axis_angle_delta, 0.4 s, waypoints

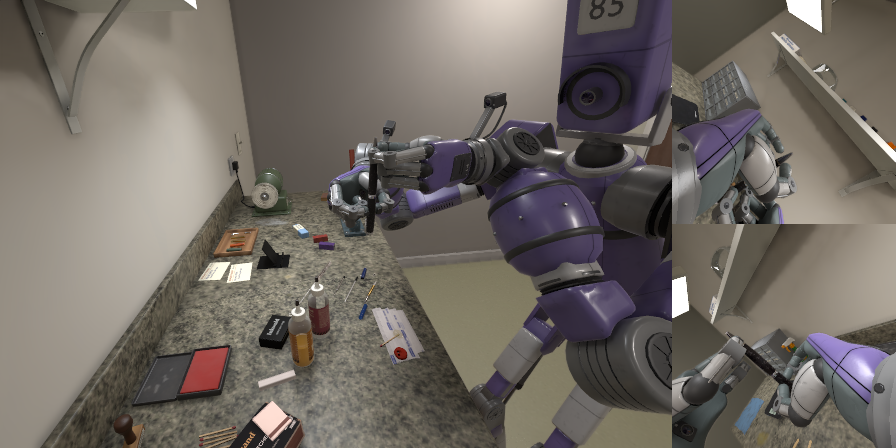R 553 -4 332, 1 97 -25, 100 0 3, 2, tips 18 34 106, 19 56 108, 7 46 62, -10 44 56. L 556 -16 422, 78 -62 6, -62 -78 -1, 9, tips 17 -30 106, 18 -64 108, 7 -43 74, -10 -41 66. Camera 747 354 503, -32 -85 -41, -93 37 -4

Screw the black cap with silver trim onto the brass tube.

right position: 0.0 0.0 0.0; gripper: 0.0; thumb: 0.1 0.9 -0.4; index: 0.2 -0.8 -0.4; middle: 0.0 0.0 0.0; ring: 0.0 0.0 0.0
left position: 0.1 0.2 0.0; rotation: -0.05 0.05 1.00 14.2; gripper: 0.9; thumb: 0.0 0.1 0.0; index: 0.0 -0.1 0.0; middle: 0.0 0.0 0.0; ring: 0.0 0.0 -0.1
